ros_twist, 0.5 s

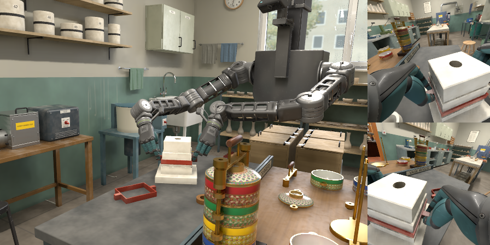R 679 -267 85, -21 36 -91, 84 55 2, 2, tips 15 34 124, 16 58 125, 7 45 62, -10 43 56. L 596 -146 87, 24 -34 -91, -82 -57 -1, 3, tips 15 -34 124, 16 -57 126, 6 -45 63, -10 -43 55. Base. Camera 1515 492 424, -78 -60 -18, -61 79 3

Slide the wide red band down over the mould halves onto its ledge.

right_twist: {linear: {x: 0.001, y: -0.001, z: -0.014}, angular: {x: 0.00, y: 0.00, z: 0.00}}
right_gripper: {position: 0.000}
right_thumb: {thumb_x: 0.000, thumb_y: 0.000, thumb_z: 0.000}
right_index: {index_x: 0.000, index_y: 0.001, index_z: 0.003}
right_middle: {middle_x: 0.000, middle_y: 0.000, middle_z: 0.000}
right_ring: {ring_x: 0.000, ring_y: 0.000, ring_z: 0.000}
left_twist: {linear: {x: 0.001, y: -0.001, z: -0.014}, angular: {x: 0.01, y: -0.01, z: 0.00}}
left_gripper: {position: 0.000}
left_thumb: {thumb_x: 0.000, thumb_y: 0.000, thumb_z: 0.000}
left_index: {index_x: 0.000, index_y: -0.002, index_z: 0.000}
left_middle: {middle_x: 0.000, middle_y: 0.000, middle_z: 0.000}
left_ring: {ring_x: 0.000, ring_y: 0.000, ring_z: 0.000}
cmd_vel: {linear: {x: 0.000, y: 0.000}, angular: {z: 0.000}}
